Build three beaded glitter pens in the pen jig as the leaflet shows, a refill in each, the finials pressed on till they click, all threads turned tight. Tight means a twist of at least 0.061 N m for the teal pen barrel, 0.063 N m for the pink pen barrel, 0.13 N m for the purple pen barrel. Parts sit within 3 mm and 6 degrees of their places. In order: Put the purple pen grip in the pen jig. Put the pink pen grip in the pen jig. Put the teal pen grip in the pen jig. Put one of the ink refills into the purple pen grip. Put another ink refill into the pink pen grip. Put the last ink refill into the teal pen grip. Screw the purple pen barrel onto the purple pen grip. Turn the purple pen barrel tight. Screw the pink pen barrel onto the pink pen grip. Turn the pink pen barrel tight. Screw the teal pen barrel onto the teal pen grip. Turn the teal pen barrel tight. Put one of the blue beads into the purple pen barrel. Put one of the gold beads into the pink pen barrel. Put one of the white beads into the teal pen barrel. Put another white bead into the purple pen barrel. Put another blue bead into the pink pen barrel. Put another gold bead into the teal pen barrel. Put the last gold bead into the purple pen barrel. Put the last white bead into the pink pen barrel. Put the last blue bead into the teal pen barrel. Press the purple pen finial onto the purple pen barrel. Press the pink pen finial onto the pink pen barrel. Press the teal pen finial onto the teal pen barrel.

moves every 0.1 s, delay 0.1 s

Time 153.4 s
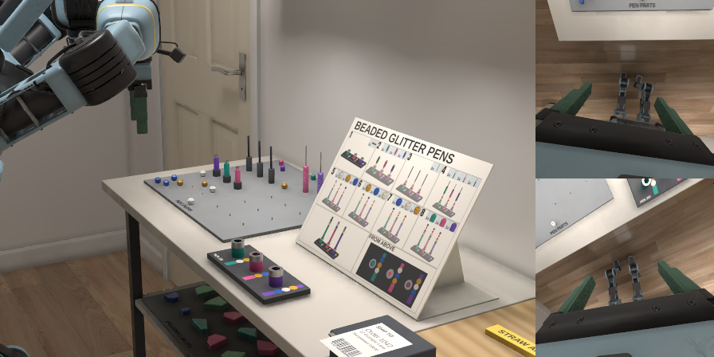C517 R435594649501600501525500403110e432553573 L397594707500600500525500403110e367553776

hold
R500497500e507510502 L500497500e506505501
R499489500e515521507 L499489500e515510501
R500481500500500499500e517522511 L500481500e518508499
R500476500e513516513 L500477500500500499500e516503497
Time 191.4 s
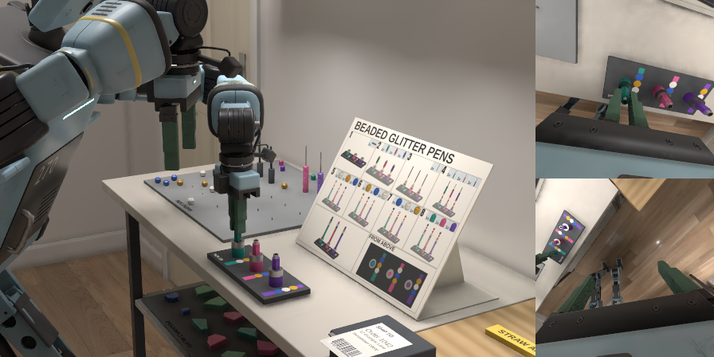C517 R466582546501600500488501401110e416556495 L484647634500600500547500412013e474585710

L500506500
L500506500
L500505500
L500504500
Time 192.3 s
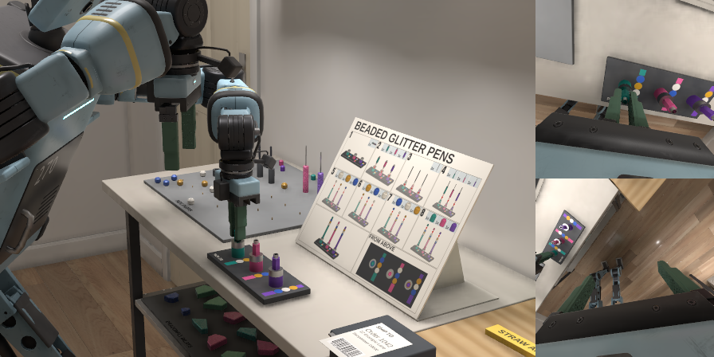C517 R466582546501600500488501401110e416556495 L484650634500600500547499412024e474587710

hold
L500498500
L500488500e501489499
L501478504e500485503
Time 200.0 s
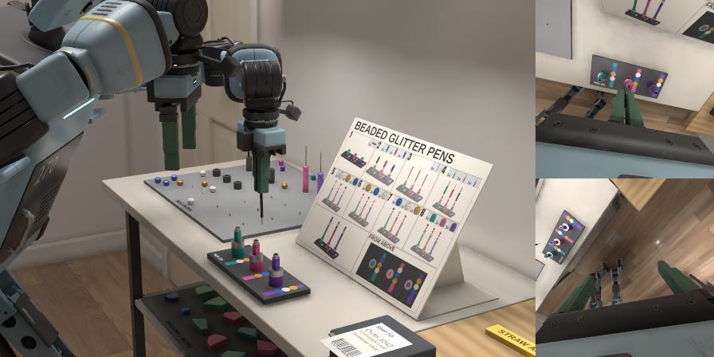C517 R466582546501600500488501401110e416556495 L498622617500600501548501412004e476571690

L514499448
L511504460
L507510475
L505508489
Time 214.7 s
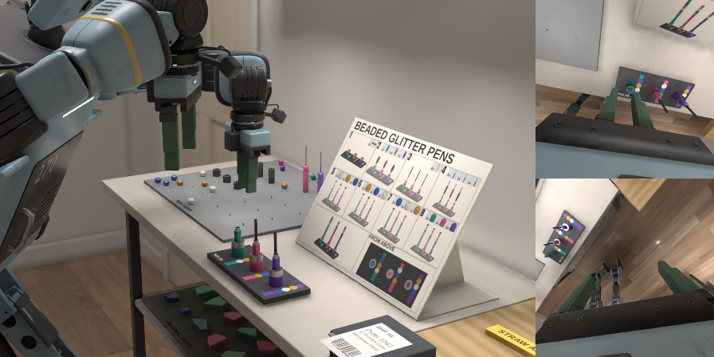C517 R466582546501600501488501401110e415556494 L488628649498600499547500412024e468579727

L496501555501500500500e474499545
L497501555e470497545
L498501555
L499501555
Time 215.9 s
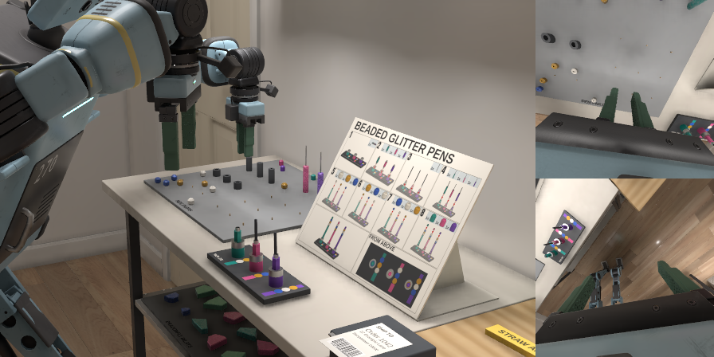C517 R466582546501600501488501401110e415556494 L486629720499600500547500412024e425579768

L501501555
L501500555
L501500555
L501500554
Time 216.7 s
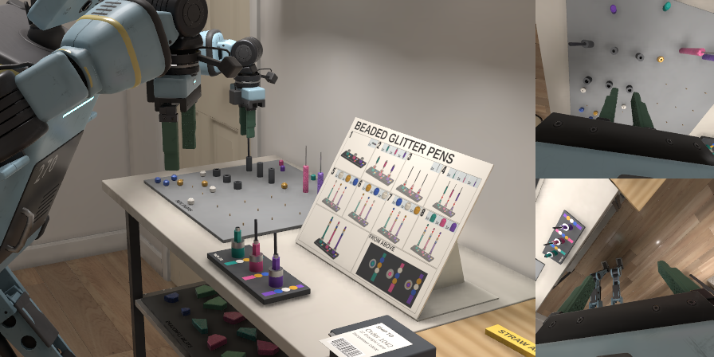C517 R466582546501600501488501401110e415556494 L487629767499600500547500412024e411578772

L501500554
L501504546
L500510532
L500510517
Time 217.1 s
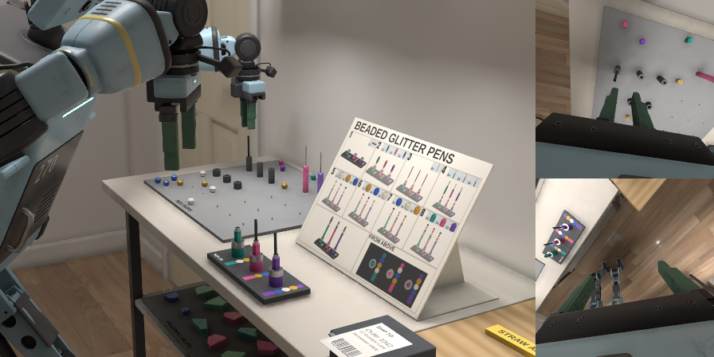C517 R466582546501600501488501401110e415556494 L487631788500600499548499412024e412579772

L500505506
hold
hold
hold
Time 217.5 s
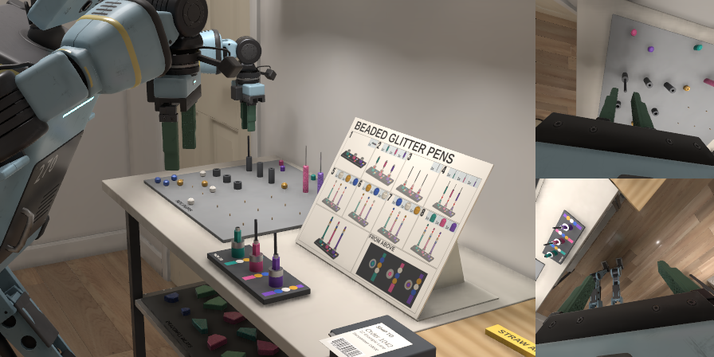C517 R466582546501600501488501401110e415556494 L487632791500600500547500412024e413579772

L501508499
L501516498
L500522498
L500522500
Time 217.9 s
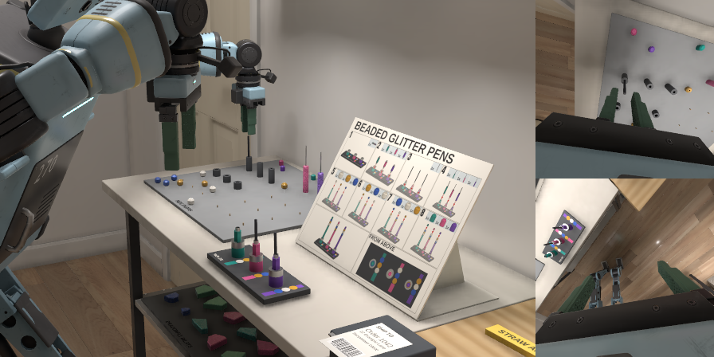C517 R466582546501600500488501401110e415556494 L487637791500600500547500412024e413580772

L500518500
L500513500
L500508500
hold
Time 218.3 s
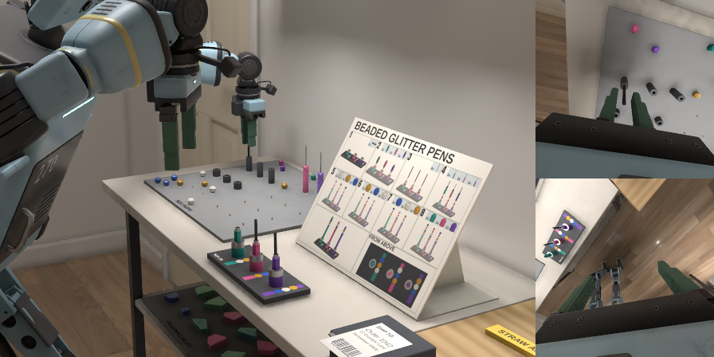C517 R466582546501600500488501401110e415556494 L487644791500600500547500412024e413581772

hold
L500500500501500500476
hold
hold
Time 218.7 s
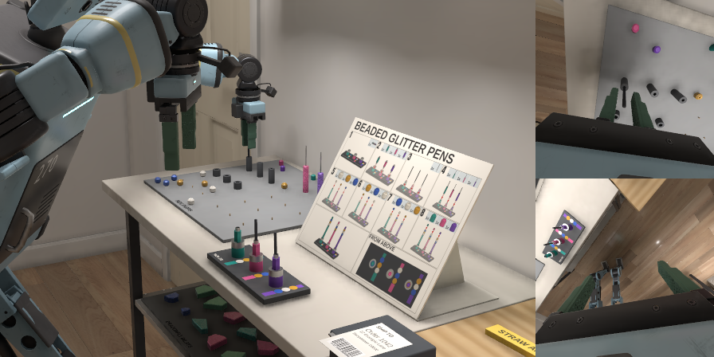C517 R466582546501600500488501401110e415556494 L487645791500600500547501412016e413581772

hold
hold
hold
L500498500
L500489500
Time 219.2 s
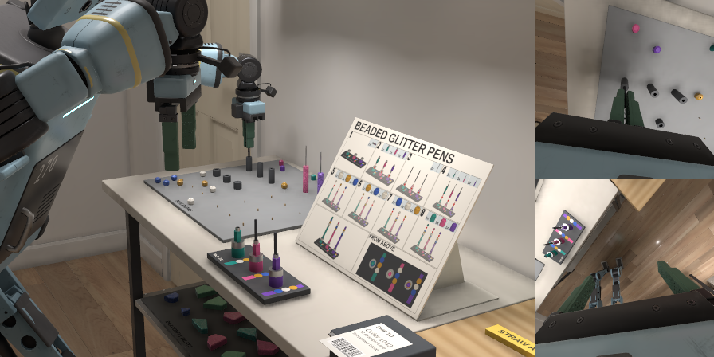C517 R466582546501600500488501401110e415556494 L487644791500600501547501412004e413580772

L500477499
L500464495
L500459488
L499468472
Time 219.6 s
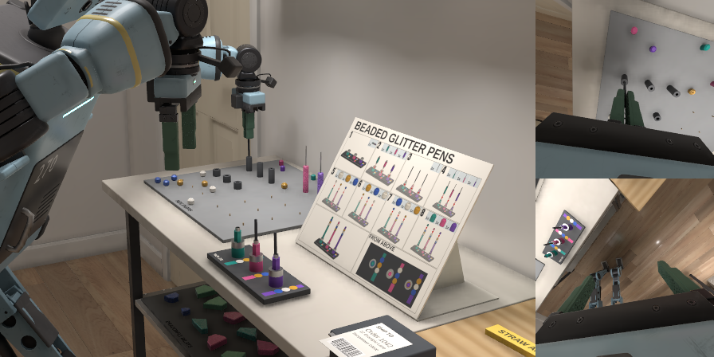C517 R466582546501600500488501401110e415556494 L487633789500600501547501412004e412579772

L499483456
L499494447
L499498446
L499499446
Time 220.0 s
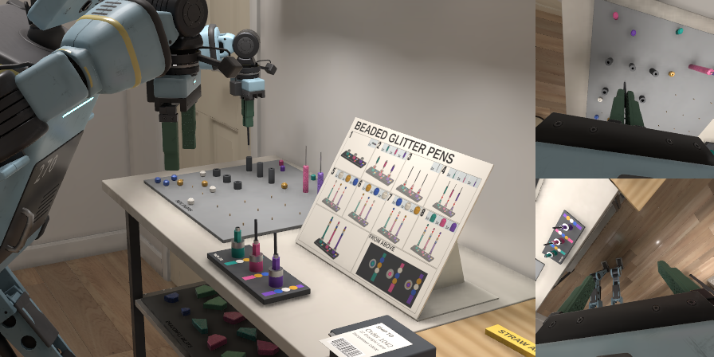C517 R466582546501600500488501401110e415556494 L487626771500600501547501412004e410578772

L499498445
L499498445
L499498446
L499499446
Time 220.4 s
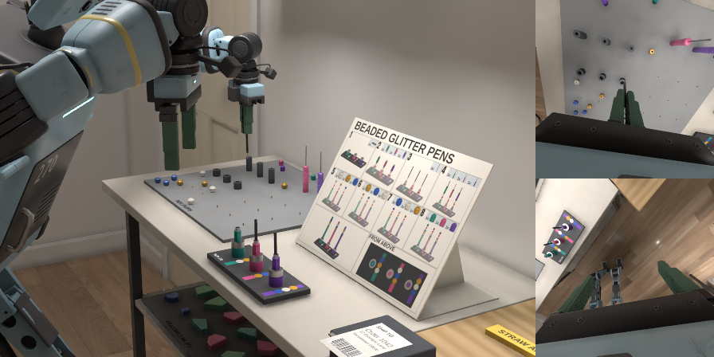C517 R466582546501600500488501401110e415556494 L486625747500600501547501412004e415579771

L499498446499501500500e522501494
L499498446
L499497446
L499499446
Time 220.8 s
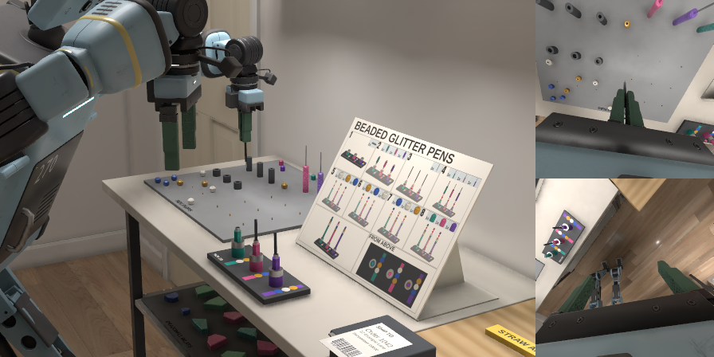C517 R466582546501600500488501401110e415556494 L486624724500600501547501412004e426580767

L499499446
L499499446
L499498446e536501477
L499497446
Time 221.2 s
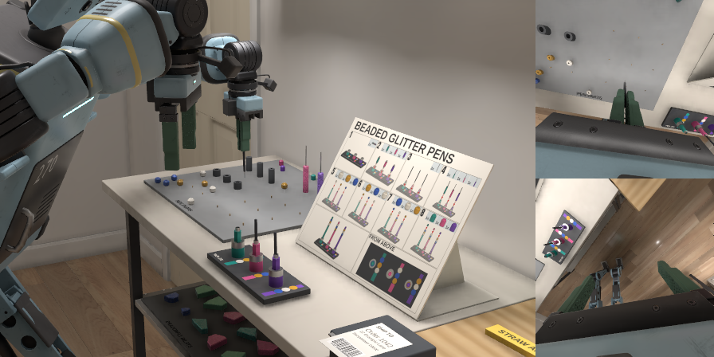C517 R466582546501600500488501401110e415556494 L486624701500600501547501412004e441582759

L499497446
L499498446
L499498446
L498498446e532499462
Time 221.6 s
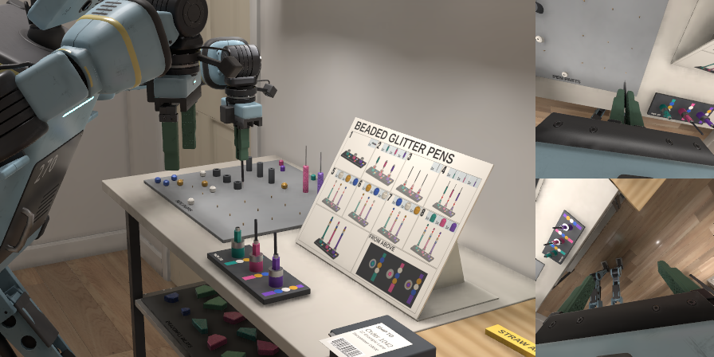C517 R466582546501600500488501401110e415556494 L485623678500600501547501412004e457583744

L499498446e530497458
L499498446e528498454
L499498446e525499452
L498499447e521499453
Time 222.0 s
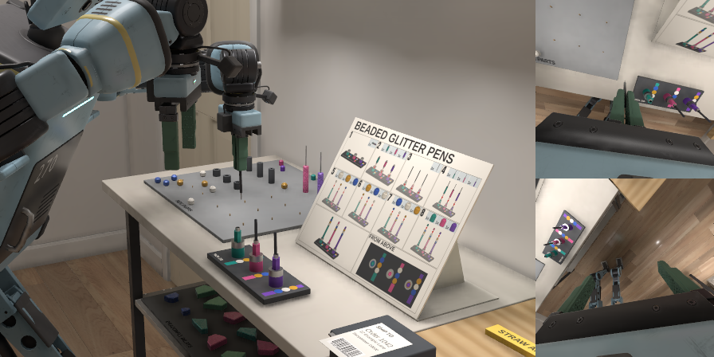C517 R466582546501600500488501401110e415556494 L485622655500600501547501412004e469582725

L499499449499500500500e517498453
L499504461e510501466
L499509476
L500508489
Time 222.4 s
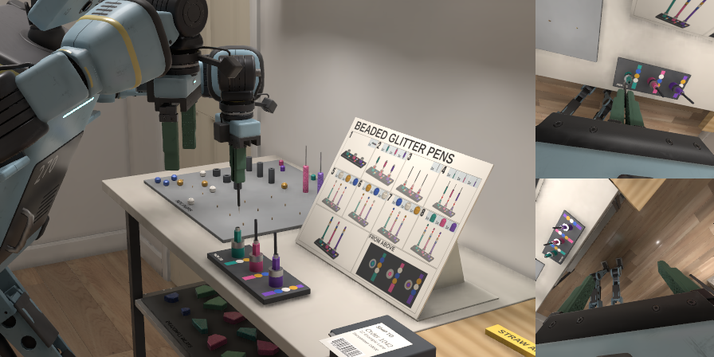C517 R466582546501600501488501401110e415555494 L484623636500600501547500412004e474582710

L500504497
hold
hold
L499506500500500501500
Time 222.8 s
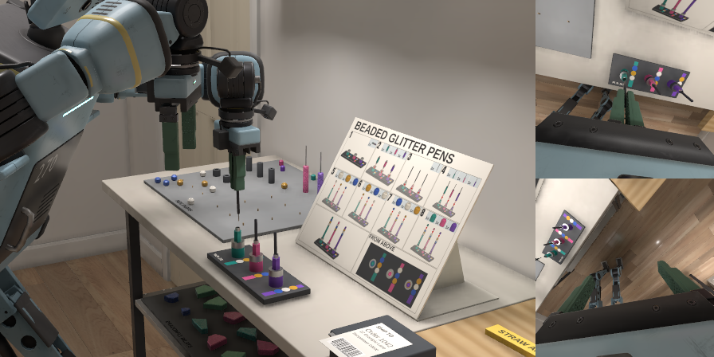C517 R466582546501600500488501401110e415556494 L484624634500600500547500412004e474583709

L499512500499500502500
L500516501
L500515501
L500515500
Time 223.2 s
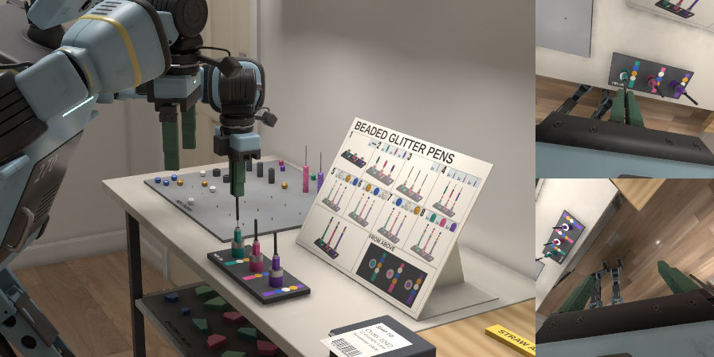C517 R466582546501600500488501401110e415556494 L484629634498600499547500412004e474587710

L500514500
L500516500
L500519500
L500520500
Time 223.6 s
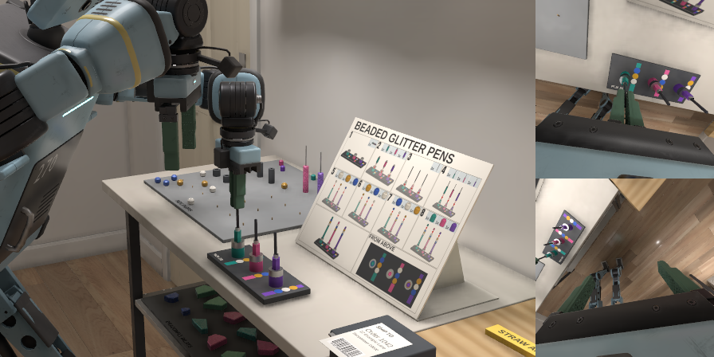C517 R466582546501600500488501401110e415556494 L484636634498600499547500412004e473590710

L500517500
L500510500
hold
hold
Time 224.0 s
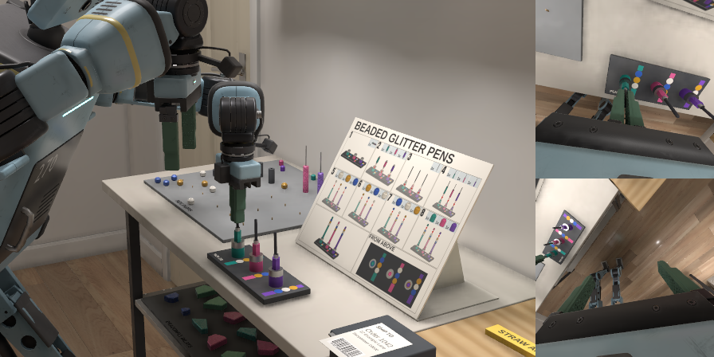C517 R466582546501600500488501401110e415556494 L484642634498600499547500412004e473593710

L500500500500500500513
hold
hold
hold
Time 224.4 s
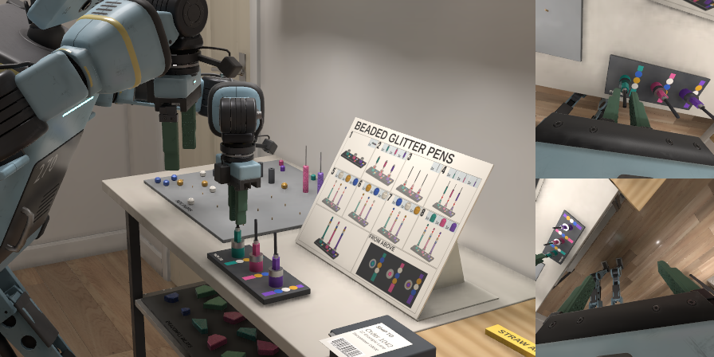C517 R466582546501600500488501401110e415556494 L484642634498600499547500412017e473593710

L500498500
L500488500
L500476502500500500515e502486502
L501468512e500480511
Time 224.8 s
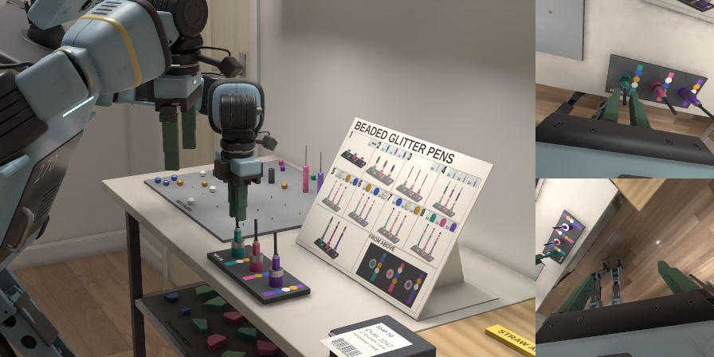C517 R466582546501600500488501401110e415556494 L484637634498600499547500412018e473590710

L503468526
L506478541
L507492552
L509498556
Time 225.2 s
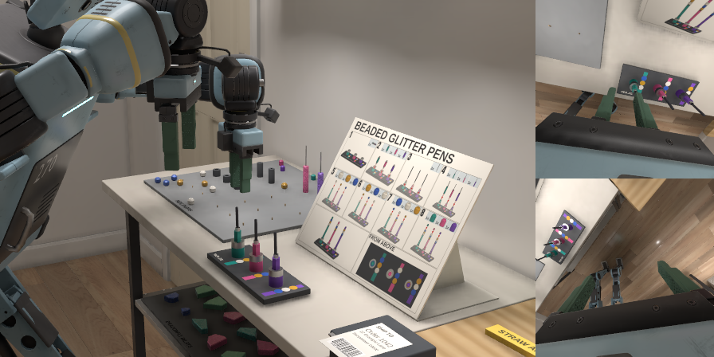C517 R466582546501600501488501401110e415556494 L486628650499600499547500412032e469585724

L510499556
L514498554e476495540
L518499553
L523499551501499499500
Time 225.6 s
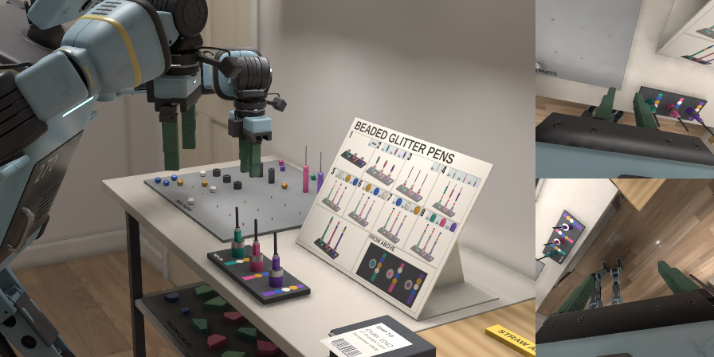C517 R466582546501600501488501401110e415556494 L492627674498600499547500412032e458584742

L526499549
L530498547
L534498545
L535498544
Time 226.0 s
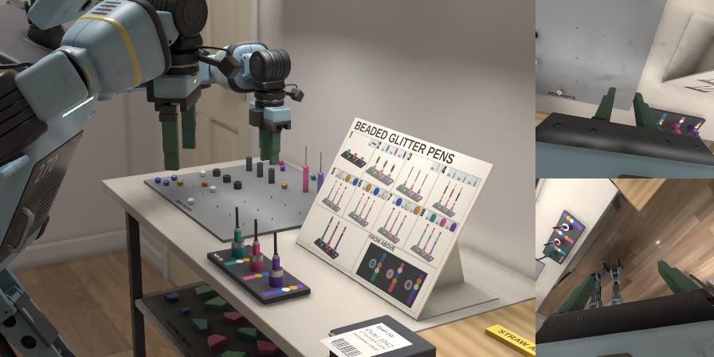C517 R466582546501600501488501401110e415556494 L505626694499600499547500412032e452584749

L535499544e499493502
L536499544
L536498543
L536498542
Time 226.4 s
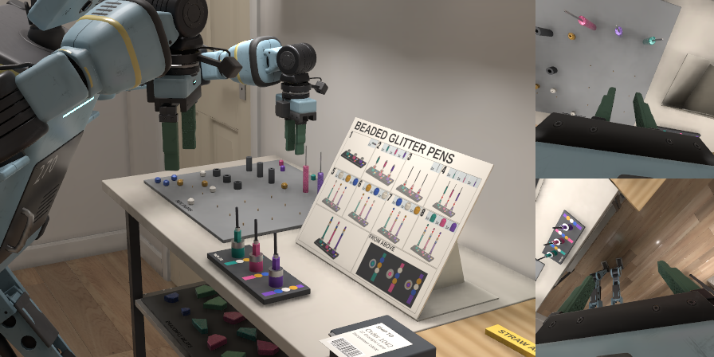C517 R466582546501600500488501401110e415556494 L520626713498600499547500412032e453582749

L534499540501500499500
L527505531
L517510519
L509508509
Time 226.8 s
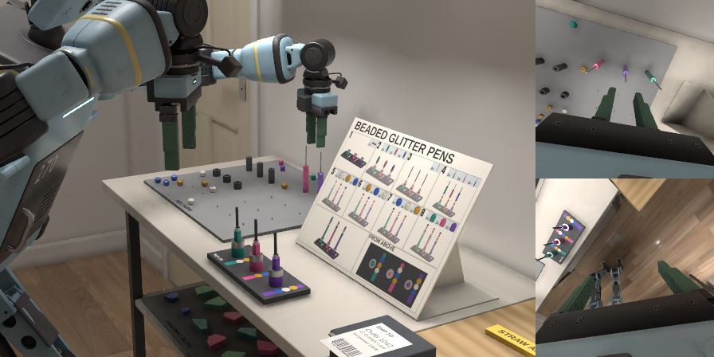C517 R466582546501600500488501401110e415556494 L531627727499600500548500412032e457582744

hold
hold
L500500499500500499500
hold
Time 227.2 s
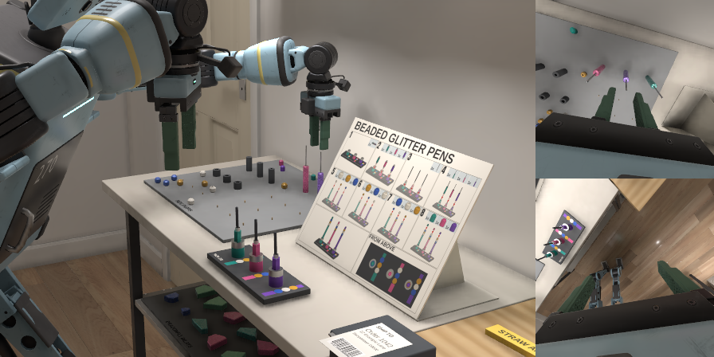C517 R466582546501600500488501401110e415556494 L532628727500600500547500412032e457582744

hold
L502509500
L504519500
L504526500
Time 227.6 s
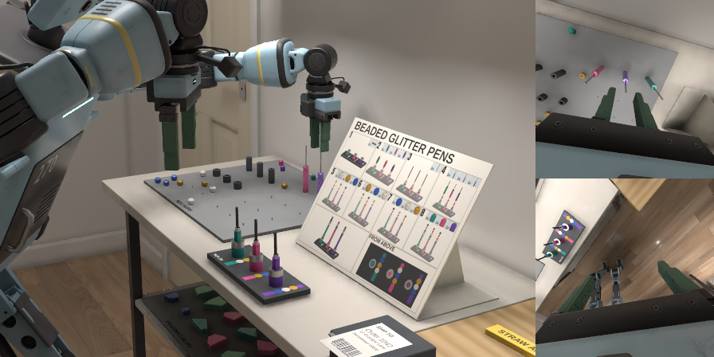C517 R466582546501600500488501401110e415556494 L532632727500600500547500412032e457584743

L502528500
L500529500
L500528500e500508499
L500524500
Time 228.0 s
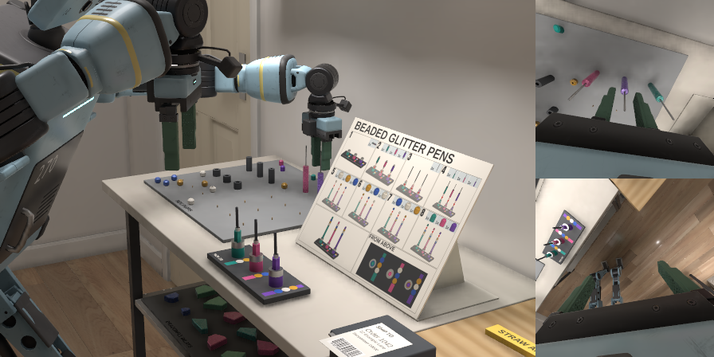C517 R466582546501600500488501401110e415556494 L533644727500600500547500412032e457588743

L501517500
L500510500
L500503500
hold
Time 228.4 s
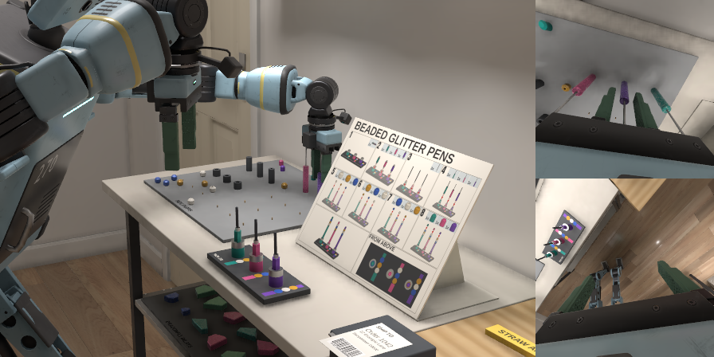C517 R466582546501600500488501401110e415556494 L533649727500600500547500412032e457590742

hold
L500500500500500500479
hold
hold
hold
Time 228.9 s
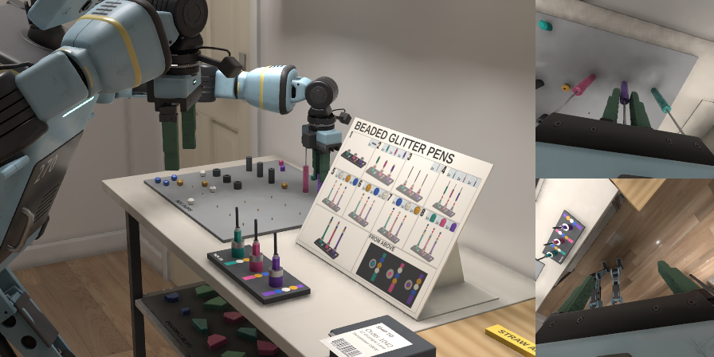C517 R466582546501600500488501401110e415556494 L533649727500600500547500412014e457590742

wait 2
L500494500
L500482500
L494474492500499500500
L482475477500497500500
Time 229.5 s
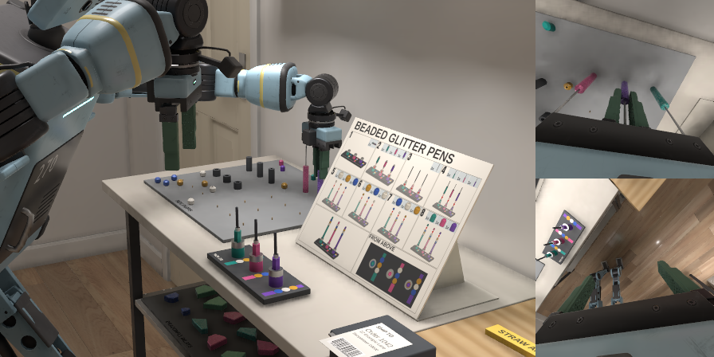C517 R466582546501600500488501401110e415556494 L533644727500600500548500412014e457588743

L472480465500494500500
L468484460500491500500e490495512
L466488457500489501500e493496508
L465489455500488501500e496498504
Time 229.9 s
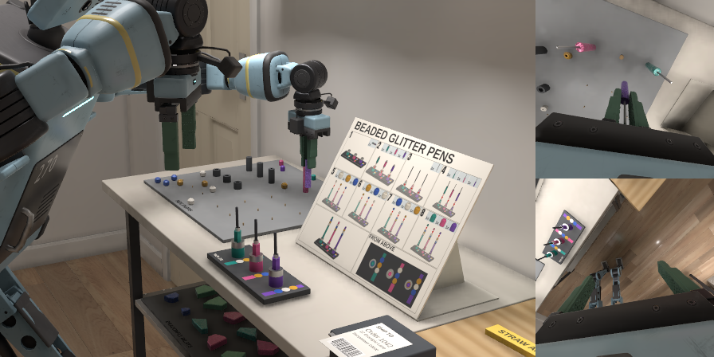C517 R466582546501600500488501401110e415556494 L521636712501600501556500417014e453586748

L465489455499488501500e499498501
L466489455499487501500
L467489454500487501500
L470488452500487500500
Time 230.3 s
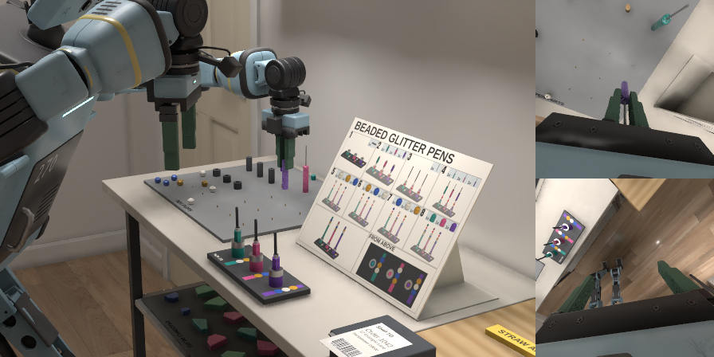C517 R466582546501600500488501401110e415556494 L506631693500600500570500429014e454585747

L474488450499486500500
L478487448499486501500e520496476
L482487447500486501500
L486488447500486501500
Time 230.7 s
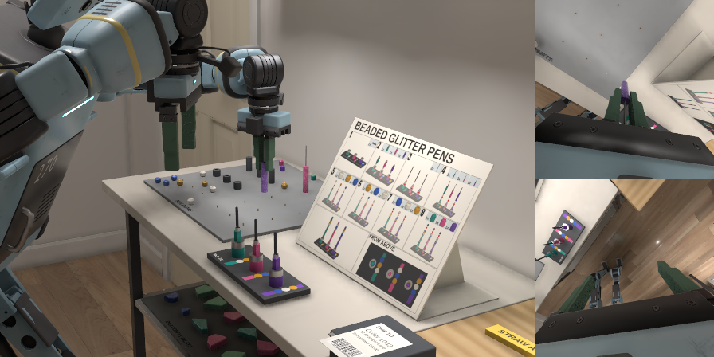C517 R466582546501600500488501401110e415556494 L496626672500600500583500444014e462584737

L491488445499486500500
L496488445499486500500e522491455
L501487445500486500500e520480452
L505487445500487500500e516479451
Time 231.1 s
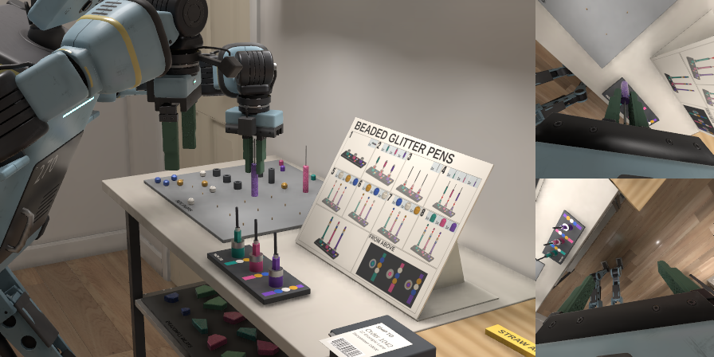C517 R466582546501600500488501401110e415556495 L493621648500600500593500463014e472579718

L508488445500488500500e513485447
L510489445499488500500e509489447
L511490446499488500500
L512488446499489500500
